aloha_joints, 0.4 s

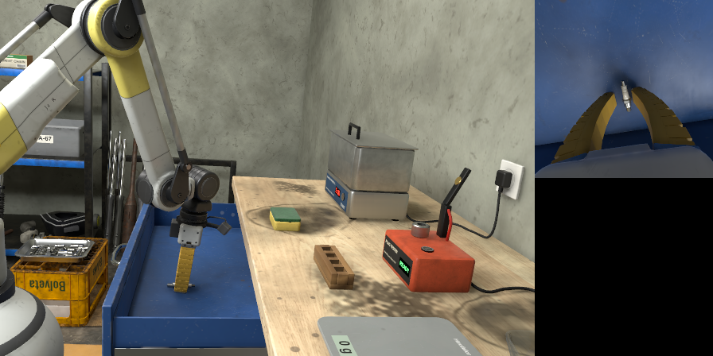R joints 50 47 158 4 95 40, 351 -352 754, 0 12 -99, -100 0 0, 31. Torso joints 80. Camera -740 -381 1297, 96 -14 -23, -13 -99 8
[0.873, 0.816, 2.764, 0.077, 1.663, 0.702, 0.28, 0.080]

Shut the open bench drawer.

[0.821, 0.661, 2.659, 0.081, 1.659, 0.755, 0.27, 0.080]
